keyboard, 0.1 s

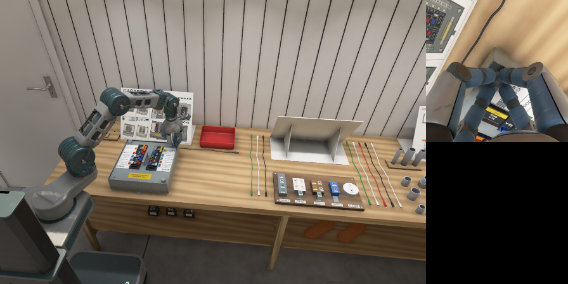R -203 1047 1224, 0 100 0, -28 0 -96, 14, tips 0 -16 157, 16 0 158, 0 17 158, -17 0 158. Base. Camera 1939, 1 65 76, 100 -1 0

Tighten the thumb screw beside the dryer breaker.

> r2 thumb 0 -2 0 index 2 0 0 middle 0 2 0 ring -1 0 0
